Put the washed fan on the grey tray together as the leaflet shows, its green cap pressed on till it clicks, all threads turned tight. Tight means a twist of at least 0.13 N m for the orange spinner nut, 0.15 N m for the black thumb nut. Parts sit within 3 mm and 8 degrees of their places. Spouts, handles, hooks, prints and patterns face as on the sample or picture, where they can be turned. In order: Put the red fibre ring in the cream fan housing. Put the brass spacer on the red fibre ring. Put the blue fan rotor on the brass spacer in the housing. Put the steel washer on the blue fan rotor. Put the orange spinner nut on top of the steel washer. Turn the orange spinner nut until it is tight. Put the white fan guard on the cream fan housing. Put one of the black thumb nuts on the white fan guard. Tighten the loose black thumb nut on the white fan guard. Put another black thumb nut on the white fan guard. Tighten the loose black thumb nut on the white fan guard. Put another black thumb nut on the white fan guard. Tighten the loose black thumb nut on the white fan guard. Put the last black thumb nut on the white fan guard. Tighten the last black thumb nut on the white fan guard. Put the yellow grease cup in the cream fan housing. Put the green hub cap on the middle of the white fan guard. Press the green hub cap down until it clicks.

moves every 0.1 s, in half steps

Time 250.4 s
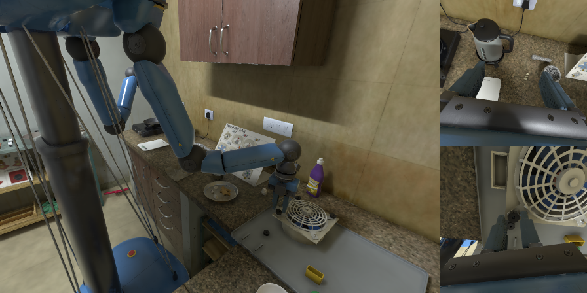C522 R557623405500600500590500456026e477576409 L407560583553571547567500426094e367578503

R500500500500392500500
R498500499500392500500
R498500499500390500500
R500500500500390500500
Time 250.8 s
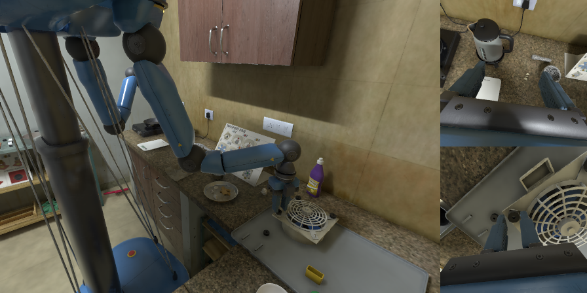C522 R557623404500600500593500536026e477576409 L407560583553571547567500426094e367578503

R500500500500390500500
R500500500499392502500
R500498500499392502500
R500498500500392500500
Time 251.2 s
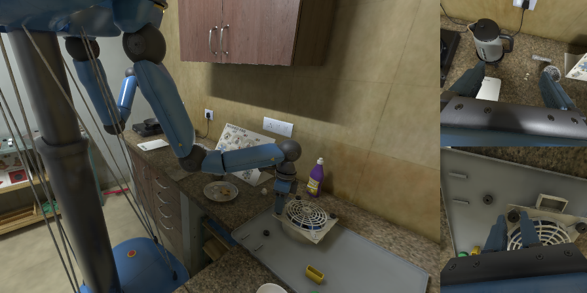C522 R557623405500600500536500593026e478576409 L407560583553571547567500426094e367578503

R500500500500390500500
R500500500500390500500
R500500500500392500500
R500500500500392500500
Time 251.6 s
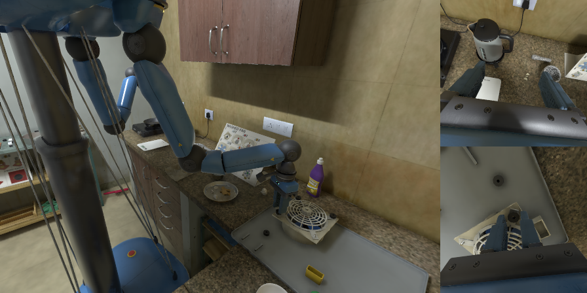C522 R557623405500600500456500590026e478576409 L407560583553571547567500426094e367578503

R500500500500390500500
R500498500500390500500
R500498500500392500500
R500500500500392500500
